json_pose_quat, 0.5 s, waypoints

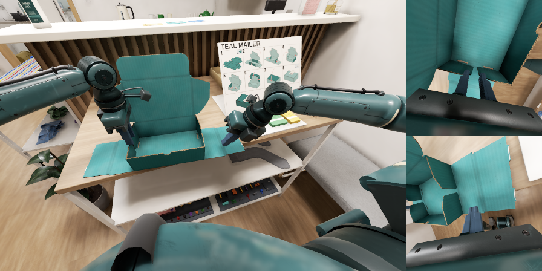R 412 -205 874, 29 41 -86, -10 -89 -45, 0. L 507 93 896, 2 0 -100, -99 10 -2, 23. Base. Head -18 44. Camera 105 -26 1237, 69 -22 -69, -31 -95 0
{"right": {"position": [0.412, -0.205, 0.874], "rotation": [0.225, -0.962, 0.082, -0.131], "gripper": 0.000}, "left": {"position": [0.507, 0.093, 0.896], "rotation": [0.007, -0.670, 0.742, -0.010], "gripper": 0.023}, "base": [0.000, 0.000, 0.000], "head": [-0.315, 0.769]}

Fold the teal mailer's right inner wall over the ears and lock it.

{"right": {"position": [0.410, -0.214, 0.877], "rotation": [0.249, -0.954, 0.088, -0.143], "gripper": 0.001}, "left": {"position": [0.506, 0.095, 0.881], "rotation": [0.003, -0.672, 0.740, -0.004], "gripper": 0.027}}
